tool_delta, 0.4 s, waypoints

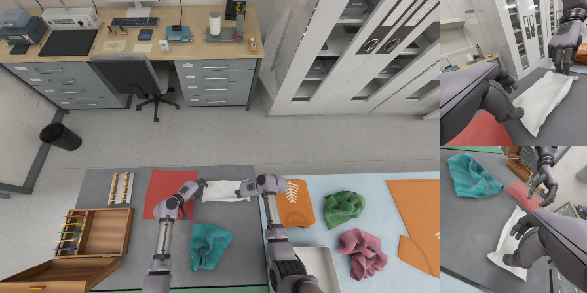R 133 912 134, 0 100 0, -100 0 -3, 43, tips 15 18 124, 23 76 125, 5 76 125, -11 40 66, -27 37 59. L -89 887 151, 47 88 10, -39 30 -87, 43, tips 15 -18 124, 23 -76 125, 5 -76 125, -11 -40 66, -27 -37 59. Base. Camera 1777, 0 91 41, 100 0 0

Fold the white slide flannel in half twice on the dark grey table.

R500502501500500502501t500501500i500500500m500500500r500500500l500500500 L498501500500500500501t500500500i500500500m500500500r500500500l500500500 B530586502
